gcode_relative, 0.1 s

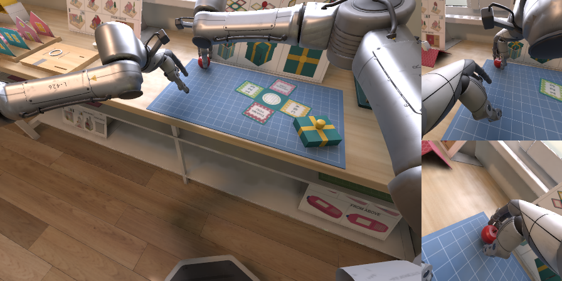R 812 -44 34, 0 0 -100, 100 0 0, 50, tips 13 17 133, 25 83 136, 6 83 135, -11 77 131. L 664 22 50, 2 -58 -82, -100 -5 2, 46, tips 12 -8 133, 16 -93 134, 7 -47 80, -11 -43 71. Base. Head -5 51. Camera 132 -6 398, 63 -6 -78, -9 -100 0

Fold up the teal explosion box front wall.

T1 G91 G1 X0.2 Y-0.6 Z1.0 A0.0 B0.0 C0.0 S51.2
T1 M100 (index) 0.0 1.4 0.0
T1 M100 (ring) 0.0 3.0 0.0
T2 G91 G1 X0.0 Y0.0 Z0.0 A0.0 B0.0 C0.0 S45.5
